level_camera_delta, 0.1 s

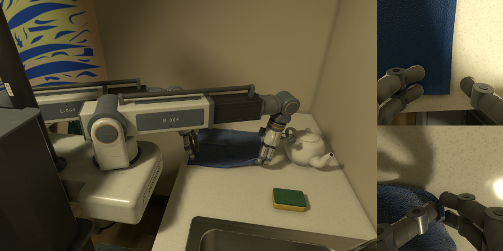R 263 575 724, -20 98 3, -20 -1 -98, 0, tips 0 -10 144, 12 7 145, -12 8 146. L 6 573 777, 27 94 -23, -19 -18 -97, 38, tips 0 30 145, 12 -24 145, -12 -26 147. Camera 622, -1 50 87, 100 2 0

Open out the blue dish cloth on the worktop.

R501485501500500500542t500477501i500524501m500523500 L501486501500510500505t500500501i500495501m500497500
